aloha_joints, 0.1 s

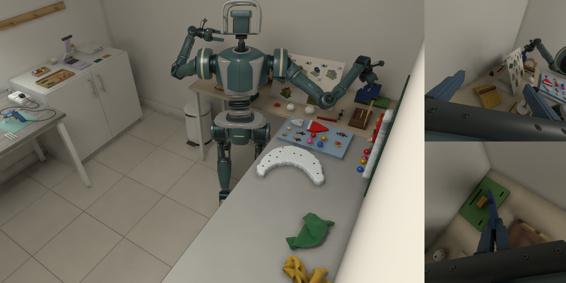R joints -40 48 81 96 -132 89 22, 170 -759 173, 28 -46 -84, -91 -42 -7, 6. L joints 46 43 -14 98 -58 79 -46, 470 166 353, 7 -98 -18, -100 -7 -1, 110. Torso joints 358. Base. Camera -1584 -139 1148, 75 16 -64, 16 -99 -6
[0.797, 0.752, -0.241, 1.709, -1.016, 1.374, -0.795, 1.00, -0.690, 0.842, 1.410, 1.671, -2.295, 1.561, 0.377, 0.05, 0.358, 0.000, 0.000, 0.000]

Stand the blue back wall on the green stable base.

[0.797, 0.752, -0.241, 1.708, -1.016, 1.375, -0.796, 1.00, -0.603, 0.997, 1.239, 1.532, -2.429, 1.553, 0.730, 0.00, 0.358, 0.000, 0.000, 0.000]
